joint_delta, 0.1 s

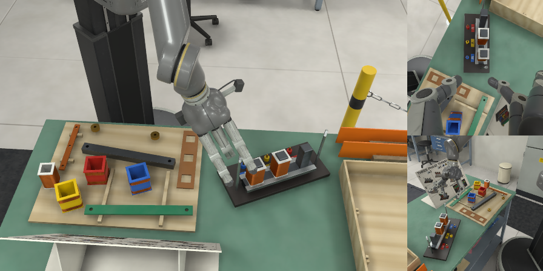R joints 27 44 -2 91 15 57 -38, 639 -195 1009, 18 32 -93, 89 -45 2, 57, tips 0 -41 176, 30 125 157, 0 39 178, -30 124 157. Torso joints 880. Base. Camera 1080 -723 1795, -46 48 -75, 72 70 1

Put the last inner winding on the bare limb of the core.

R537488484536515497457501t500500500i500500500m500501500r500500500 T499 B500500500
